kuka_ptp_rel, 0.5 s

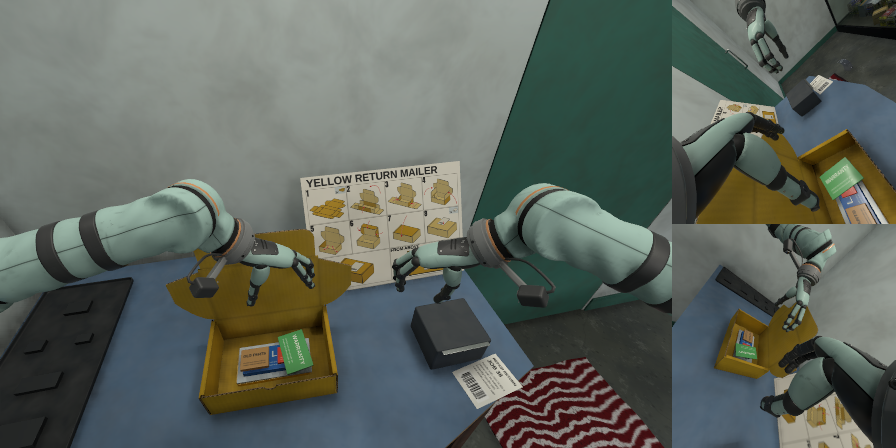R joints 51 64 -39 118 111 -69 6, 428 -130 1065, 4 13 -99, 34 93 14, 45, tips 12 11 104, 17 68 106, 4 68 105. L joints 66 58 -56 114 102 -69 20, 445 90 1044, 0 0 -100, -40 91 0, 81, tips 13 10 103, 18 -89 104, 3 -89 106. Torso joints 308. Base. Head 0 35. Camera 115 0 1449, 78 0 -63, 0 -100 0

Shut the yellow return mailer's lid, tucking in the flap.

R: PTP_REL {A1 -0.09, A2 -0.02, A3 0.05, A4 -0.18, A5 0.12, A6 -0.01, A7 -0.24}
R: GRIP(44.6)
L: PTP_REL {A1 0.06, A2 -0.17, A3 -0.06, A4 -0.20, A5 0.00, A6 -0.06, A7 -0.01}
SET_base({forward -24.4, left -7.7, turn_left 7.78})
